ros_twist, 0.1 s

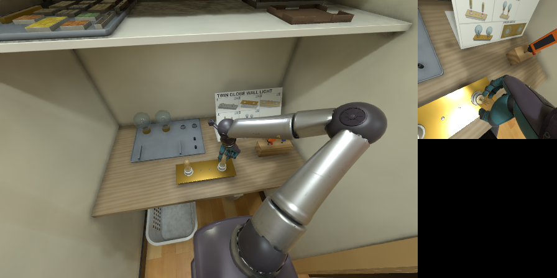R 448 3 959, -21 36 -91, 48 -77 -42, 30, tips 16 25 124, 24 68 125, 6 71 125, -10 40 60, -21 39 54. Base. Camera 20 141 1613, 65 -10 -75, -15 -99 0

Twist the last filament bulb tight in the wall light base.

twist: {linear: {x: -0.006, y: -0.001, z: -0.001}, angular: {x: 0.00, y: 0.02, z: -2.00}}
gripper: {position: 0.015}
thumb: {thumb_x: 0.000, thumb_y: 0.000, thumb_z: 0.000}
index: {index_x: 0.000, index_y: 0.000, index_z: 0.000}
middle: {middle_x: 0.000, middle_y: 0.000, middle_z: 0.000}
ring: {ring_x: 0.001, ring_y: 0.009, ring_z: -0.012}
little: {little_x: -0.004, little_y: 0.010, little_z: -0.008}
cmd_vel: {linear: {x: 0.000, y: 0.000}, angular: {z: 0.00}}
